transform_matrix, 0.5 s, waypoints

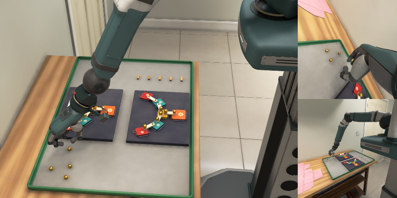R 647 268 64, 2 -4 -100, 89 45 0, 9, tips 18 30 107, 18 64 108, 6 43 74. Base. Camera 317 1045 945, 8 -75 -66, -100 -10 -1
matrix: -0.454 0.891 0.021 0.647 0.890 0.454 -0.043 0.268 -0.048 -0.001 -0.999 0.064; gripper: 0.009; thumb: 0.018 0.030 0.107; index: 0.018 0.064 0.108; middle: 0.006 0.043 0.074
base: 0.000 0.000 0.000

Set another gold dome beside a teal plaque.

matrix: -0.425 0.905 0.004 0.689 0.905 0.425 0.000 0.312 -0.001 0.004 -1.000 0.025; thumb: 0.018 0.029 0.107; index: 0.017 0.064 0.108; middle: 0.006 0.044 0.074
